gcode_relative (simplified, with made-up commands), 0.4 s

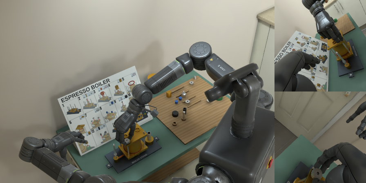R 477 -3 157, 1 3 -100, 28 96 3, 16, tips 14 31 124, 24 63 125, 6 61 125, -10 41 58, -21 41 52. L 596 195 208, -4 -28 -96, 10 95 -28, 96, tips 15 12 123, 21 -106 124, 4 -106 125, -13 -107 122, -28 -104 102. Base. Camera -147 727 1281, 45 -60 -66, -83 -56 -6

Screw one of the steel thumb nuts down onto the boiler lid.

T1 G91 G1 X-1.0 Y0.9 Z-0.5 A0.0 B0.1 C-22.7 S1.0
T1 M100 (ring) -0.3 0.8 -1.1
T1 M100 (little) -0.5 1.0 -1.0
T2 G91 G1 X0.1 Y0.6 Z-0.2
